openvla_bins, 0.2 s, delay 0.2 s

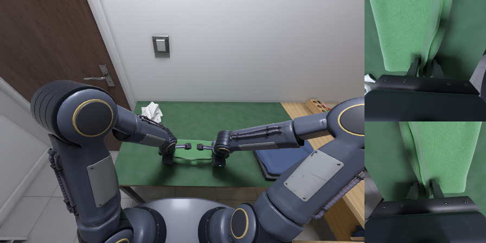R 163 197 684, 1 54 84, 5 -84 54, 33. L -60 187 692, 1 54 84, -4 84 -54, 33. Base. Head 0 49. Camera 1462, 0 -66 -75

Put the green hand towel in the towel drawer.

127 127 129 128 128 128 45 128 126 129 128 128 128 46 128 128 128 128 128
